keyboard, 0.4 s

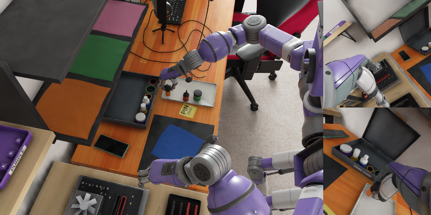R 20 1060 860, 0 100 0, -97 0 22, 19, tips 15 28 125, 24 62 126, 6 61 125, -10 42 57. L 2 766 288, 0 100 0, 97 0 -22, 96, tips 15 12 123, 21 -106 124, 4 -106 125, -13 -107 122. Base. Camera 1128, -1 82 57, 100 1 0

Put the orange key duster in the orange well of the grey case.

R> a8 r47 s2 x15 ring 0 1 -2
